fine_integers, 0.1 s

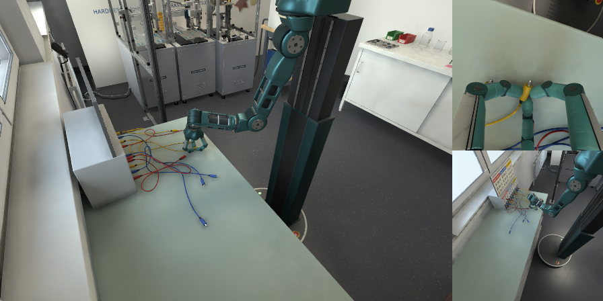R 401 -197 -1, 1 0 -100, 23 97 0, 14, tips 0 -17 135, 11 7 135, -14 8 135. Base. Camera 753 685 792, -40 -65 -64, -86 50 2
40136,-19741,-62,3685,31136,0,1418,0,-1746,13516,1134,655,13548,-1352,781,13505,0,0,0

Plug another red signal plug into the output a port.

40081,-19725,-171,3719,31162,21,1742,0,-1946,13516,1334,755,13548,-1552,881,13505,1,1,-1
